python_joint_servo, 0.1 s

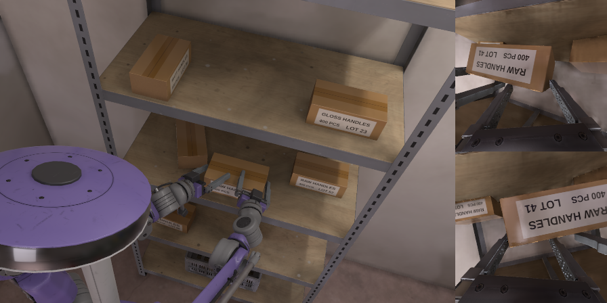R joints 15 -20 116 61 23 -47, 467 -221 171, 95 10 -29, -1 96 28, 80. L joints -33 -11 118 -33 16 48, 456 -90 170, 86 -40 -31, 32 91 -28, 80. Torso joints 315. Camera -284 -265 1186, 63 12 -77, 27 -96 7
right.servo_j([0.256, -0.357, 2.024, 1.068, 0.401, -0.817])
right.gripper.move(0.080)
left.servo_j([-0.570, -0.186, 2.055, -0.568, 0.271, 0.841])
left.gripper.move(0.080)
torso.move(0.315)

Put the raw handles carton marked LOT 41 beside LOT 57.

right.servo_j([0.254, -0.210, 2.169, 1.088, 0.419, -0.829])
left.servo_j([-0.553, -0.057, 2.175, -0.474, 0.244, 0.745])
